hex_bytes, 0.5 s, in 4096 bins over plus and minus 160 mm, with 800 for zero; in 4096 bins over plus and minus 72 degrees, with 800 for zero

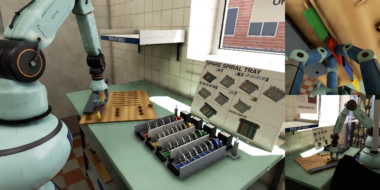R -244 407 937, 0 100 1, 61 0 -80, 3, tips 0 -9 145, 11 6 146, -7 3 144. Base. Camera 451, 0 35 94, 100 0 0

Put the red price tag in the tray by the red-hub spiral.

8C587153E800800800FFF8008008007F67EF7F97F381D817800800800
